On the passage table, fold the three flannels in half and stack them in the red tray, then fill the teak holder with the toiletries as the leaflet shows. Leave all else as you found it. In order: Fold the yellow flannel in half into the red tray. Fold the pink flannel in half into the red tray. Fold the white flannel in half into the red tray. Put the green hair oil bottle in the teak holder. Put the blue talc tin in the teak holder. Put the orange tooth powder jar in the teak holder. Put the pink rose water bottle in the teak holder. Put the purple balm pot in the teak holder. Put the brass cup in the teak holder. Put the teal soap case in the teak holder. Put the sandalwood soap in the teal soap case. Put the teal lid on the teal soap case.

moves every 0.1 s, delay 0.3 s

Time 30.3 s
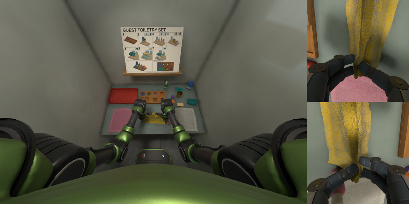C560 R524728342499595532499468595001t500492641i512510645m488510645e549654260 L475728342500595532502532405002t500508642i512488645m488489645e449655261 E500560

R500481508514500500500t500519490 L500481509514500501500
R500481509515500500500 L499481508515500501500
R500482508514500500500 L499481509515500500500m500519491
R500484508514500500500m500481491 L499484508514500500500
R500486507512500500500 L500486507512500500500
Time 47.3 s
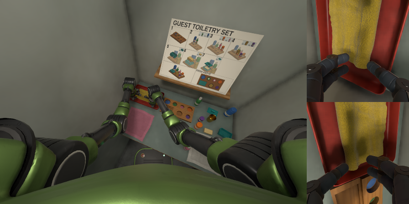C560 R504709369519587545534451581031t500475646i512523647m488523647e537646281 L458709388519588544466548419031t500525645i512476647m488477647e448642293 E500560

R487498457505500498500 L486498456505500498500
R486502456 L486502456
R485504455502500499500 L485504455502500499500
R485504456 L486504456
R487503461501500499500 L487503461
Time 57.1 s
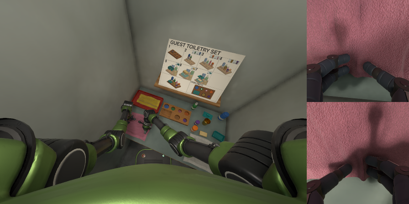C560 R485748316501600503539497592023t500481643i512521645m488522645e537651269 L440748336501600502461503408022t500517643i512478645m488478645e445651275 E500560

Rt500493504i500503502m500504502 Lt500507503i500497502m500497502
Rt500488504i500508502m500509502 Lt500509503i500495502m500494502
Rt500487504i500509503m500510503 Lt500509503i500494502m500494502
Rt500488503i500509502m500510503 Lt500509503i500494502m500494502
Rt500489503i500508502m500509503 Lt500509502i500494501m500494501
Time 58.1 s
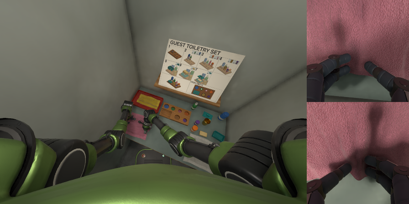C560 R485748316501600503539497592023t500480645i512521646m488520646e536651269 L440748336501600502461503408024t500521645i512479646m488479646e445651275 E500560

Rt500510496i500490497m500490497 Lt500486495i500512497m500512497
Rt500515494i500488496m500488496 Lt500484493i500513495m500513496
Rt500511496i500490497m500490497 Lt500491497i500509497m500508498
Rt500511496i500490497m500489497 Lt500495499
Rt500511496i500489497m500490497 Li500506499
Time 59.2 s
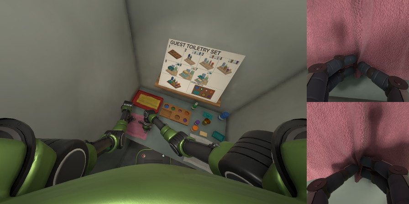C560 R485748316501600503539497592001t500492641i512512645m488510644e537651269 L440748336501600502461503408002t500508642i512489645m488489644e445651274 E500560

Ri500482492 Lt500481489i500519492
Rt500519489m500483492 Lt500480489m500517492
hold
Li500519491m500518492
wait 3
L500499498t500482490i500518492m500516493
L500498498t500483491i500517493m500515493
L500497497t500488494i500512495m500511495
L499496497t500500501i500502499m500501499
L499496497501500500500t500509503i500496501m500495502
L499496496t500512503i500493501m500492502
L499498496t500513503i500491501m500491502
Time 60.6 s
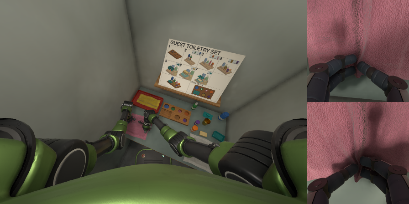C560 R485748315501600503539497592000t500492642i512511645m488509644e537651269 L440748335501600502461503408001t500508642i512489645m488490645e445651274 E500560

L499499496501500499500t500506501i500495501m500495501
L499499496t500504500i500495500m500495500
L500499495t500503500i500496500m500496500
L500499495501500500500t500504500i500495500m500495500
L500500495
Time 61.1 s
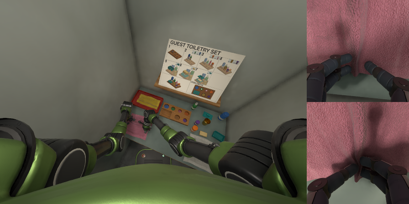C560 R485748316501600503539497592000t500492642i512511645m488509644e537651269 L439747334502600503461504408022t500520646i512481647m488481647e445652271 E500560

L499499496501500500500t500505500i500496500m500495500
Li500497500
L500500498
L501501499t500501500
L501503499
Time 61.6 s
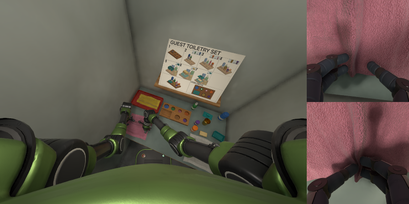C560 R485748316501600503539497592000t500492642i512511645m488509644e537651269 L439747333502600505461505408033t500526646i512475647m488475647e444653268 E500560

L501503499
L500503499
L500503499
hold
hold
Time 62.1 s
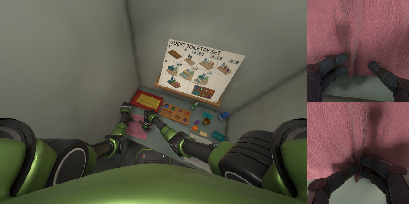C560 R485748316501600503539497592000t500492642i512511645m488509644e537651269 L439748332502600505461505408037t500528646i512474647m488473647e444653268 E500560

hold
Lt500498499i500502499m500503499
Lt500492498i500506498m500507498
Lt500487496i500510497m500510497
Lt500484495i500511497m500512497
Lt500481493i500514496m500515496
Lt500488496m500511497
Ri500482492 Lt500497501i500505500m500505500
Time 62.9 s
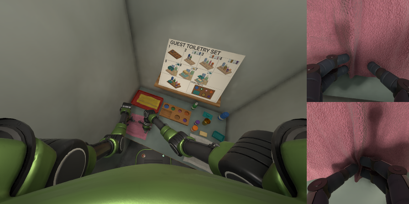C560 R485748316501600503539497592000t500492642i512511645m488509644e537651269 L439748332502600504461505408027t500523644i512479645m488478645e444653269 E500560

Lt500501502i500502501m500501501
Lt500503502i500500501m500499501
Lt500502502i500501501m500500501
Lt500503502i500499501m500499501
Lt500499501i500502500m500502500
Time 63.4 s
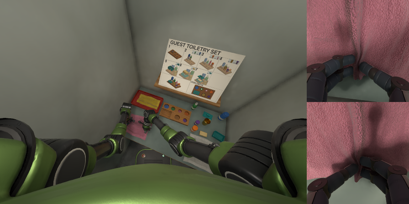C560 R485748316501600503539497592000t500492642i512511645m488509644e537651269 L439748332502600505461505408006t500511641i512487644m488488644e444653269 E500560

Lt500496499i500504499m500504499
Lt500490496i500509497m500508497
Lt500489495i500511496m500510496
Lt500482491i500516493m500516493
Li500517493
Lt500481490i500518493m500517493
Lt500481489i500518492
Lt500480489
Li500519492m500517492
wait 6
R501498498501500499500 L500498499501500500500
R501496498 L500496499
R501492498503500498500 L501492499503500499500
R500488499505500498500 L501487500504500498500
R501484499507500498500 L501483500506500498500
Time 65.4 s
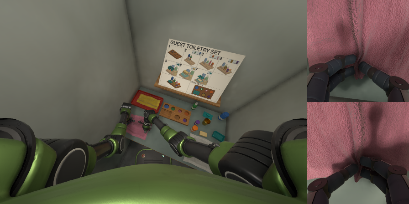C560 R485748315501600503539497592000t500492642i512511645m488509644e537651268 L439748332502600505461506408002t500509642i512489645m488490644e444653268 E500560

R500481499508500497500 L501481500506500498500
R501480499508500497500m500483492 L501479500507500497500
R501480499508500496500 L501479501507500497500
R501480500509500496500 L501479502508500497500
R501480500509500496500 L501480503508500497500i500519491
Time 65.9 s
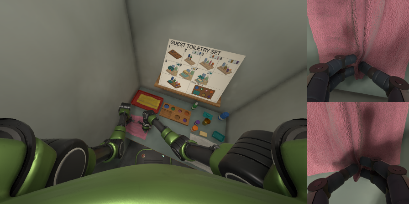C560 R486743315504599510538489592000t500492642i512511645m488509644e540653263 L439743333505599511462512408002t500509642i512489645m488490644e444654262 E500560

R501479502510500496500 L501479503509500496500
R501479503511500496500 L502478504511500496500
R502478504512500495500 L502478505512500495500t500480489
R502478505512500495500i500481491 L503478506513500495500
R503478506512500495500 L502478508513500495500m500518492
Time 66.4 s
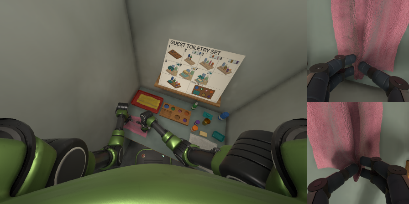C560 R486734316510597523537475589000t500493642i512511645m488509645e543654257 L440734334510597523463525411002t500509642i512489645m488490645e444656253 E500560

R502479507512500495500 L503479508512500495500t500480489
R503481507512500495500 L503481509512500495500
R503483507512500495500t500519489 L504483509512500495500
R504484509513500495500 L504483510513500495500i500520490
R504484510513500495500 L504483510513500495500m500519491
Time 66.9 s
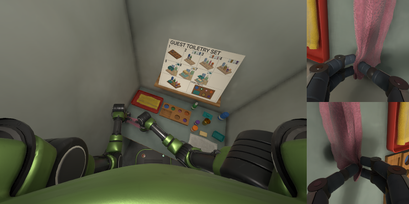C560 R487726319516591538535459584000t500493641i512511645m488509645e546655253 L441726338516591538465541416002t500508642i512489646m488490645e444656245 E500560

R504484511513500495500 L504484511513500495500
R504485510512500495500 L504485512512500495500
R504487510511500495500 L504487511511500495500
R504488509510501496500 L503488510510500496500
R503491507508500497500 L503491507508500497500
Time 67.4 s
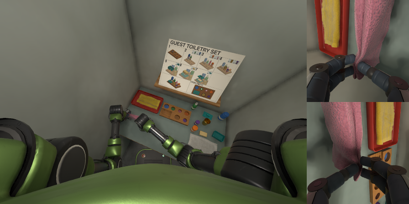C560 R488718324523580556531440574000t500493641i512511645m488509645e547656251 L442717343523580555469560426001t500508641i512489646m488490645e445656240 E500560

R502494504505500498500 L502494505505499498500
R502497501503500499500 L502497502503499499500
hold
L501499499
hold
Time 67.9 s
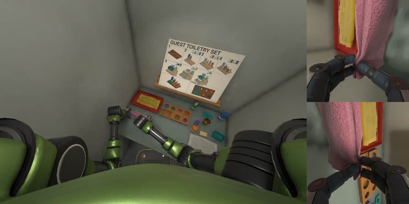C560 R489713328527571565527429565000t500493641i512511645m488509645e547656250 L444713347528571565473571435001t500508641i512489646m488489646e445656237 E500560

hold
hold
hold
R501500499
L501500498
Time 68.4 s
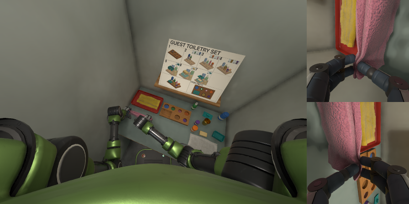C560 R490713329528569566527428564000t500493641i512511645m488509645e547656250 L444712348527570566473572436001t500508641i512489646m488489646e445656237 E500560

hold
hold
hold
hold
hold
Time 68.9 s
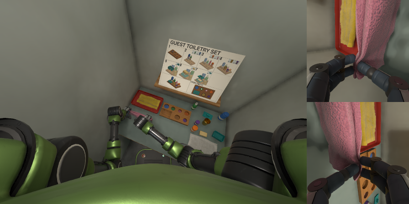C560 R490713329528570566527428564000t500493641i512511645m488509645e547656250 L444713348527570566473572436001t500508641i512489646m488489646e445656237 E500560

hold
R501499499
L500498499
Re500503500 Le500503501
R501499499e500508500 Le500508501
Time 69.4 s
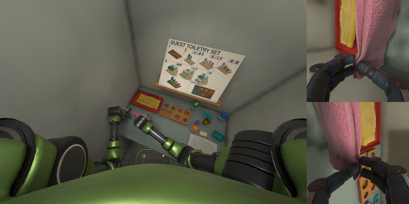C560 R490713329528570566527428564000t500493641i512511645m488509645e547656250 L444713348527570566473572436001t500508641i512489646m488489646e445656237 E500560

Re500513500 Le500513501
Re500517500 Le500517501
Re500520500 Le500520501
Re499523501 Le500523501
Re499525501 Le500525502
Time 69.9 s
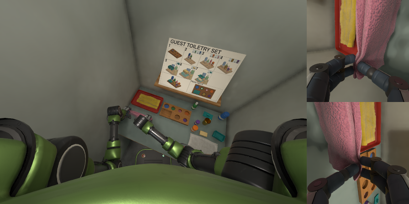C560 R490711329528570566527428564000t500493641i512511645m488509645e547656250 L444710348527570566473572436001t500508641i512489646m488489646e445656237 E500560

Re498526502 Le500526503
Re497526502 Le500526504
Re497525502 Le500525504
Re497523503 Le499524504
Re497521503 Le499522505
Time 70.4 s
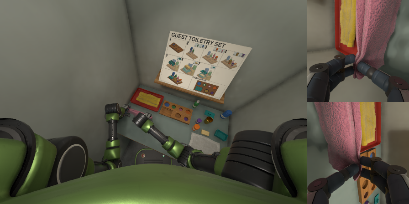C560 R490701329527570566527428564000t500493641i512511645m488509645e547656250 L444701348527570566473572436001t500508641i512489646m488489646e445656237 E500560

Re497518503 Le499519504
R501500499e497514502 L501500500e500515504
Re498510502 Le500510503
hold
hold
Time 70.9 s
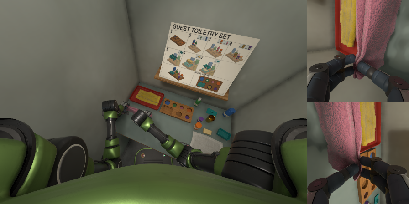C560 R490691329527570566527428564000t500493641i512511645m488509645e546655251 L444691348527570566473572436001t500508641i512489646m488489646e445656238 E500560

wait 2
L500500499
hold
R502500503501500499500 L501500502501500499500
R503500507 L503500507
R506500515503500498500 L506499515503500499500
R509500523504500498500 L509500523504501499500
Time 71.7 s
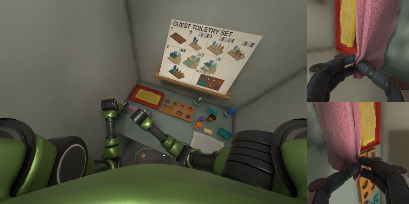C560 R490688329528570566527428564000t500493641i512511645m488509645e546655251 L444688348527570566473572436001t500508641i512489646m488489646e445656239 E500560

R512500531505500498500 L512500531506501498500
R514500537506500498500 L514500537506501497500
R515500541507500497500 L515500541507500497500
R515500543508500497500 L516500543507500497500
R516500543508500497500 L516500543508500497500
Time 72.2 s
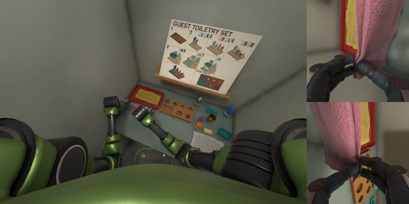C560 R493688338530566569525424561000t500493641i512511645m488509645e545655253 L447688357530565570475576440001t500508641i512488646m488489646e444656244 E500560

R516500543507499497500 L516499543507500497500
R516500541506499497500t500519490m500482491 L515500541507500497500
R515500539506500497500 L515500539506500498500
R515500539506500498500 L515501539506500498500
R516501541506500498500 L516501540506500498500
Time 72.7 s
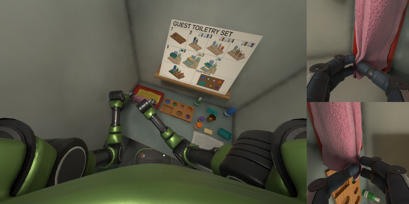C560 R500689357532557576521418552000t500493641i512511645m488509645e542654258 L454688376532557576478582448001t500507641i512488646m488489646e444655256 E500560

R517501542506500498500 L517501542506500498500
R517502542506500498500 L517501541506500498500
R516502539505500498500 L516502539505500498500
R514503535505500499500 L514503535504500498500
R512503529503500499500 L512503529
